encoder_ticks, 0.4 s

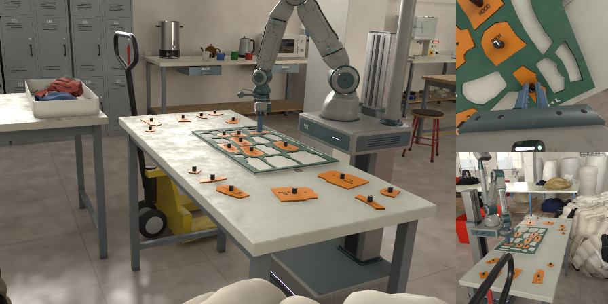R joints 31 28 -7 139 13 14 -23, 314 -201 849, -1 0 -100, -47 -88 1, 13. Torso joints 536. Base. Camera 1275 1430 1329, -43 -85 -30, -90 44 4
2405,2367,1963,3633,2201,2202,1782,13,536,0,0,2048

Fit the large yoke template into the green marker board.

2405,2367,1963,3633,2201,2203,1782,29,536,0,0,2048
